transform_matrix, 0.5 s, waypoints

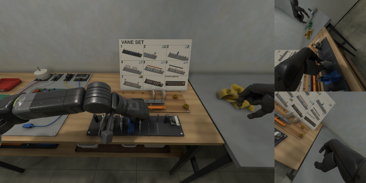R 400 -383 972, 0 -1 -100, 100 -1 0, 21, tips 15 21 124, 15 72 125, 6 43 74, -10 40 66, -21 39 59. L 420 -13 875, 26 -8 -96, -10 99 -10, 0, tips 15 -40 124, 17 -53 125, 6 -45 63, -10 -42 56, -22 -42 51. Base. Head 0 32. Camera 169 -2 1264, 74 0 -67, 0 -100 0
right matrix: 0.012 1.000 0.000 0.400 1.000 -0.012 -0.005 -0.383 -0.005 0.000 -1.000 0.972; gripper: 0.021; thumb: 0.015 0.021 0.124; index: 0.015 0.072 0.125; middle: 0.006 0.043 0.074; ring: -0.010 0.040 0.066; little: -0.021 0.039 0.059
left matrix: -0.961 -0.096 0.259 0.420 -0.119 0.990 -0.075 -0.013 -0.249 -0.103 -0.963 0.875; gripper: 0.000; thumb: 0.015 -0.040 0.124; index: 0.017 -0.053 0.125; middle: 0.006 -0.045 0.063; ring: -0.010 -0.042 0.056; little: -0.022 -0.042 0.051
base: 0.000 0.000 0.000
head: 0.000 0.559

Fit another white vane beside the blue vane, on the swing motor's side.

right matrix: 0.012 1.000 0.001 0.400 1.000 -0.012 -0.005 -0.383 -0.005 0.001 -1.000 0.973
left matrix: -0.961 -0.096 0.260 0.420 -0.120 0.990 -0.075 -0.013 -0.250 -0.103 -0.963 0.864; thumb: 0.015 -0.039 0.124; index: 0.017 -0.055 0.125; middle: 0.007 -0.045 0.063; little: -0.022 -0.041 0.051
